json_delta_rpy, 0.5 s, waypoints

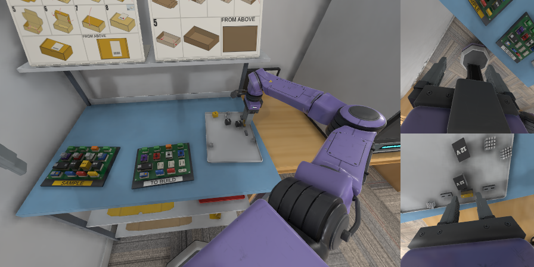R 445 -569 53, 0 0 -100, 82 -57 0, 40. L 441 210 309, 0 0 -100, 0 -100 0, 94. Base. Head -35 48. Camera 115 -46 571, 55 -39 -74, -58 -82 0

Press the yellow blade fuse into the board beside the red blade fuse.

{"right": {"position": {"x": 0.4, "y": -0.3, "z": -13.0}, "rotation": {"roll": -0.1, "pitch": -0.1, "yaw": 0.0}}, "left": {"position": {"x": 0.1, "y": 0.8, "z": -0.4}, "rotation": {"roll": -0.1, "pitch": -0.3, "yaw": 0.0}}, "base": {"forward": 0.0, "left": 0.1, "turn_left": 0.0}}
